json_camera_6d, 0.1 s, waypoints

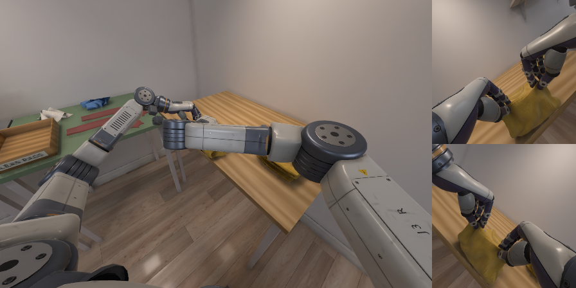R -34 -34 574, 13 43 89, 48 -82 32, 1, tips 15 38 125, 20 55 127, 4 54 126, -13 46 121, -28 49 109. L -85 -87 636, 46 67 59, -83 55 2, 0, tips 16 -39 125, 23 -52 126, 5 -53 126, -13 -47 122, -27 -49 109. Base. Head 17 40. Camera 455, 0 -76 -64
{"right": {"position": [-0.034, -0.034, 0.574], "rotation": [-0.864, -0.392, 0.315, 0.485, -0.815, 0.316], "gripper": 0.001, "thumb": [0.015, 0.038, 0.125], "index": [0.020, 0.055, 0.127], "middle": [0.004, 0.054, 0.126], "ring": [-0.013, 0.046, 0.121], "little": [-0.028, 0.049, 0.109]}, "left": {"position": [-0.085, -0.087, 0.636], "rotation": [0.314, 0.499, -0.808, -0.832, 0.555, 0.020], "gripper": 0.000, "thumb": [0.016, -0.039, 0.125], "index": [0.023, -0.052, 0.126], "middle": [0.005, -0.053, 0.126], "ring": [-0.013, -0.047, 0.122], "little": [-0.027, -0.049, 0.109]}, "base": [0.000, 0.000, 0.000], "head": [0.301, 0.701]}

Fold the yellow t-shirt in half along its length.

{"right": {"position": [-0.047, -0.024, 0.570], "rotation": [-0.884, -0.357, 0.304, 0.441, -0.851, 0.285], "gripper": 0.000, "thumb": [0.018, 0.063, 0.115], "index": [0.019, 0.038, 0.121], "middle": [0.005, 0.047, 0.122], "ring": [-0.012, 0.045, 0.120], "little": [-0.028, 0.050, 0.109]}, "left": {"position": [-0.099, -0.077, 0.633], "rotation": [0.300, 0.512, -0.805, -0.816, 0.575, 0.062], "gripper": 0.000, "thumb": [0.017, -0.063, 0.115], "index": [0.020, -0.039, 0.121], "middle": [0.005, -0.046, 0.123], "ring": [-0.012, -0.048, 0.121], "little": [-0.027, -0.049, 0.109]}, "base": [0.000, 0.000, -0.001], "head": [0.299, 0.701]}
